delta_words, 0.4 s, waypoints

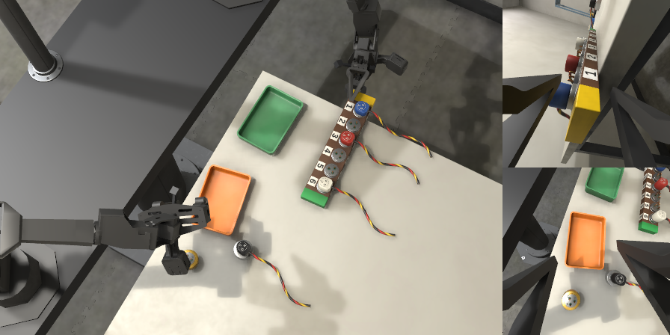R -243 1708 517, 28 80 53, 95 -32 -2, 66. L 121 1880 824, -22 -1 -97, -1 100 0, 55. Camera 2690, -6 94 33, 100 7 0

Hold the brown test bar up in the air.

R right 0 tipaway 0 L right 1 tipaway 0 close 47
